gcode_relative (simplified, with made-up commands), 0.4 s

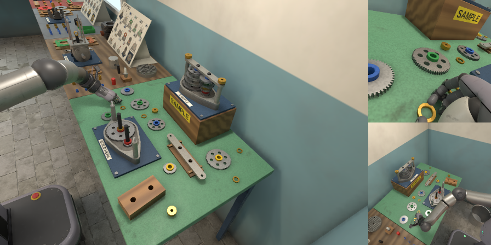R 569 120 -2, 39 24 -89, 50 -86 -2, 11, tips 15 22 91, 15 55 92, 5 36 57, -9 34 52. Base. Camera 343 -725 636, 46 59 -67, 83 -54 10

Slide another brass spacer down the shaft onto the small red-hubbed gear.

G91 G1 X0.1 Y-0.1 Z12.3 A0.0 B0.0 C0.0 S0.0
M100 (thumb) -0.6 -1.5 -0.7
M100 (middle) 0.0 1.0 -2.1
M100 (ring) 0.0 1.0 -3.0
